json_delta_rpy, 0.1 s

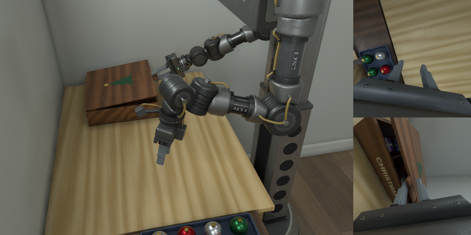R 335 -325 879, 93 -9 -37, 37 -3 93, 24. L 423 279 952, 21 0 -98, -49 -87 -10, 44. Base. Camera 545 1004 1610, -18 -79 -58, -97 24 -2

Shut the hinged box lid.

{"right": {"position": {"x": -0.6, "y": -0.2, "z": -3.8}}}
